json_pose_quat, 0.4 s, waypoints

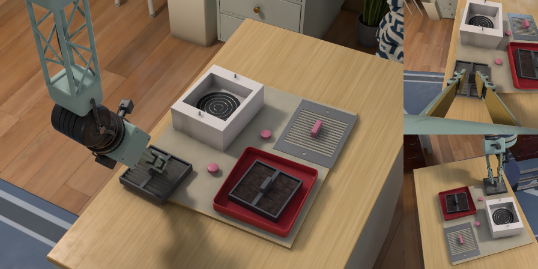R 634 -261 875, 51 -3 -86, -6 -100 0, 32. Camera -131 -905 2001, 58 38 -73, 50 -86 -5
{"arm": {"position": [0.634, -0.261, 0.875], "rotation": [0.008, 0.964, -0.031, 0.266], "gripper": 0.032}}

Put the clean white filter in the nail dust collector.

{"arm": {"position": [0.633, -0.261, 0.862], "rotation": [0.008, 0.964, -0.031, 0.265]}}
